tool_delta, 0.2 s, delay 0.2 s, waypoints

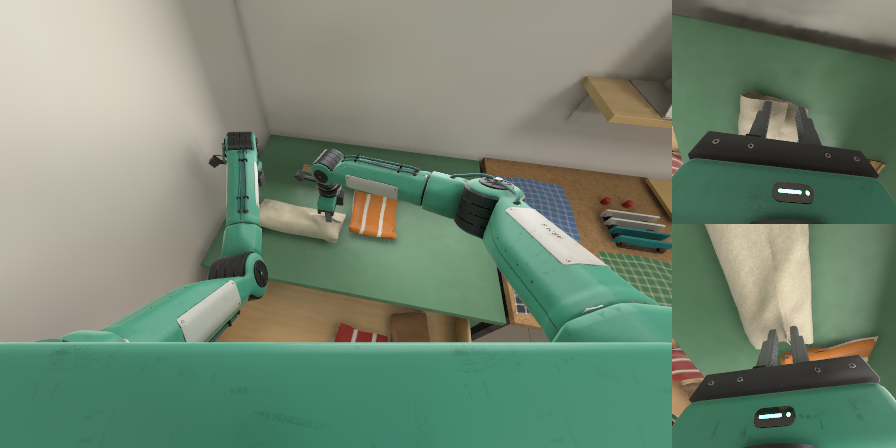R -20 670 498, 0 100 0, 20 0 98, 19. L -278 664 566, -10 99 -6, 19 8 98, 36. Base. Head 0 55. Camera 1505, 0 82 57, 100 0 0

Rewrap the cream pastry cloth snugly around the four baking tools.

R499499508500500500501 L500500500500500500500 B500500500 E500499
